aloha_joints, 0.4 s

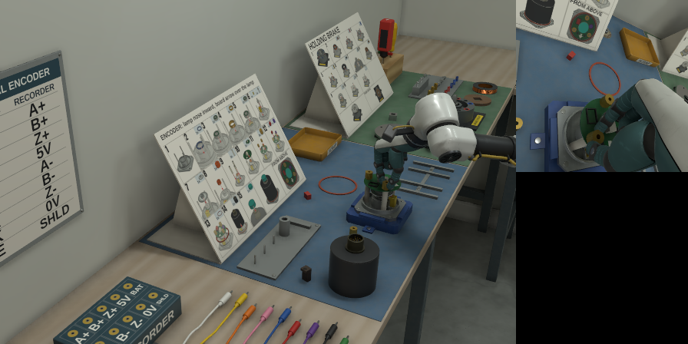R joints 29 -1 77 -38 -98 75, 518 -324 110, 0 0 -100, 14 -99 0, 4, tips 16 34 124, 16 60 125, 7 45 63, -10 42 56, -22 42 51. Torso joints 453. Base. Camera 1256 756 797, -33 -82 -46, -93 37 0
[0.504, -0.023, 1.339, -0.668, -1.702, 1.301, 0.04, 0.016, 0.034, 0.124, 0.016, 0.060, 0.125, 0.007, 0.045, 0.063, -0.010, 0.042, 0.056, -0.022, 0.042, 0.051, 0.453, 0.000, 0.000, 0.000]

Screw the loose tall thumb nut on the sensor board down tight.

[0.561, -0.032, 1.243, -0.697, -1.784, 1.459, 0.00, 0.017, 0.049, 0.118, 0.018, 0.042, 0.119, 0.007, 0.045, 0.063, -0.010, 0.044, 0.055, -0.021, 0.042, 0.051, 0.453, 0.000, 0.000, 0.000]
